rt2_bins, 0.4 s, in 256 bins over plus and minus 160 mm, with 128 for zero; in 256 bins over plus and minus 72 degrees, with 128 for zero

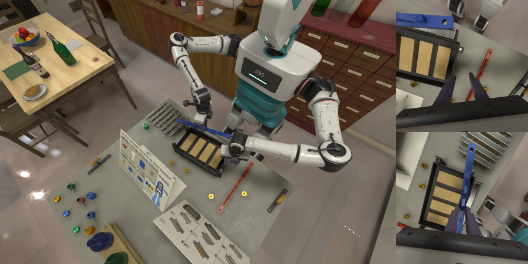R 420 -92 187, 0 1 -100, -90 -43 0, 19. L 449 144 131, 0 -1 -100, -60 80 -1, 44. Base. Camera 755 276 986, -31 -40 -86, -73 68 -5

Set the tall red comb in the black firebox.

0 126 150 103 128 128 110 254 142 170 128 128 128 100 167 128 128 128
